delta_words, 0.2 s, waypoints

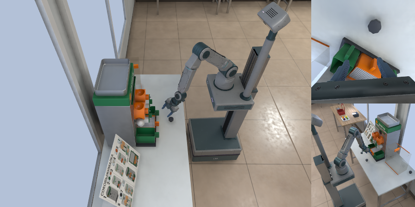R 68 1400 1123, -45 89 3, 51 29 -81, 70. Base. Camera 1547, -1 76 65, 100 1 0

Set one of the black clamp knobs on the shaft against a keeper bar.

R right 13 down 19 away 3 tipaway 1 ccw 2 tipright 7 B500500500
